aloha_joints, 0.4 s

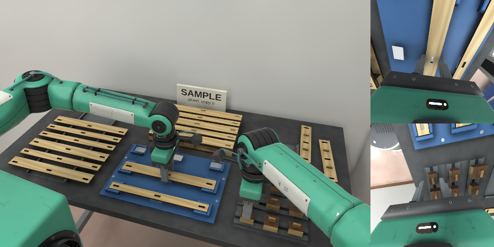R joints 109 70 -114 118 -87 82 -50, 489 -369 62, -1 0 -100, 99 12 -1, 39. L joints 89 4 -96 86 89 -84 -2, 546 -105 25, 0 0 -100, -99 -11 0, 35. Torso joints 549. Base. Camera -54 -440 731, 73 33 -60, 40 -91 -1
[1.551, 0.071, -1.674, 1.495, 1.560, -1.460, -0.034, 0.32, 1.895, 1.216, -1.989, 2.053, -1.517, 1.425, -0.879, 0.35, 0.549, 0.000, 0.000, 0.000]

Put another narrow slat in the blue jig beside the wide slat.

[1.555, 0.075, -1.680, 1.503, 1.557, -1.449, -0.028, 0.45, 1.891, 1.217, -1.986, 2.054, -1.519, 1.425, -0.879, 0.35, 0.550, 0.000, 0.000, 0.000]
